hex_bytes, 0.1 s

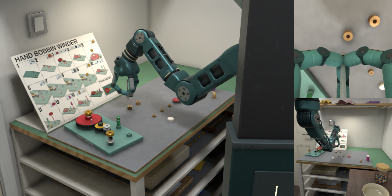R -87 587 1356, 0 100 1, 99 0 -14, 1, tips 0 -9 136, 8 4 136, -8 5 136. Base. Camera 664, -1 40 91, 100 2 0

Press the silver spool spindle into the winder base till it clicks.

6F67E87C58058027B4FFF800800800800800800800800800800800800
